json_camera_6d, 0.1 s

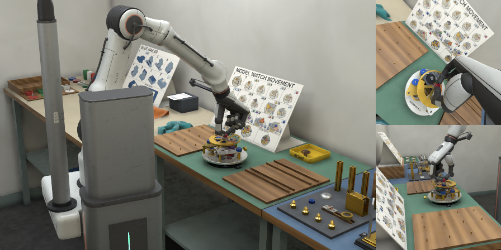R 148 46 2156, -9 97 21, 69 -9 72, 1, tips 25 51 155, 26 83 157, 9 64 89, -14 60 80, -31 59 72. Base. Camera 872, 0 -94 -34
{"arm": {"position": [0.148, 0.046, 2.156], "rotation": [-0.718, -0.208, 0.664, 0.690, -0.091, 0.718], "gripper": 0.001, "thumb": [0.025, 0.051, 0.155], "index": [0.026, 0.083, 0.157], "middle": [0.009, 0.064, 0.089], "ring": [-0.014, 0.060, 0.080], "little": [-0.031, 0.059, 0.072]}, "base": [0.000, 0.000, 0.000]}

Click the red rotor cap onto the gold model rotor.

{"arm": {"position": [0.148, 0.046, 2.156], "rotation": [-0.718, -0.207, 0.664, 0.690, -0.092, 0.718], "gripper": 0.000, "thumb": [0.027, 0.062, 0.150], "index": [0.028, 0.072, 0.151], "middle": [0.009, 0.064, 0.089], "ring": [-0.014, 0.060, 0.080], "little": [-0.030, 0.059, 0.072]}, "base": [0.000, 0.000, 0.000]}
